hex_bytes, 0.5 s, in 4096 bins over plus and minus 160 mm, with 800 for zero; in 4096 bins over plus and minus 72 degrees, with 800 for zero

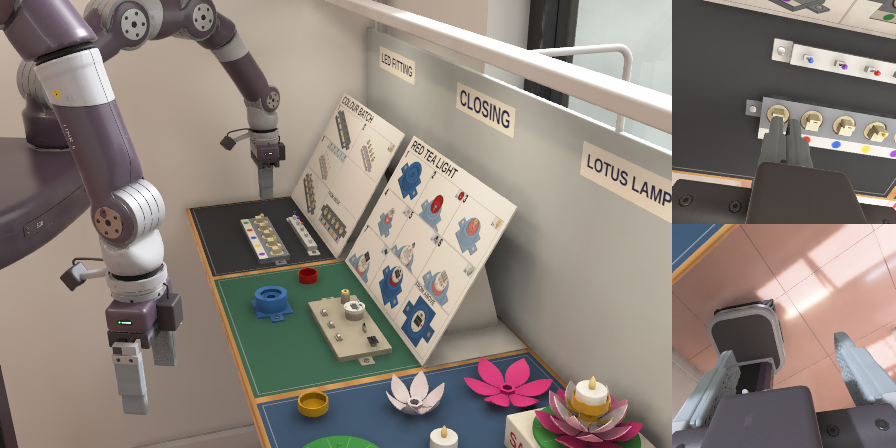R -239 539 800, 1 100 -1, -12 0 -99, 94. L -172 616 1671, -1 100 -1, 29 0 -96, 4. Base. Camera 700, -1 39 92, 100 2 0

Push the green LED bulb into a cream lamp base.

8008008008008008000007E57DD81A800800800FFD800800800
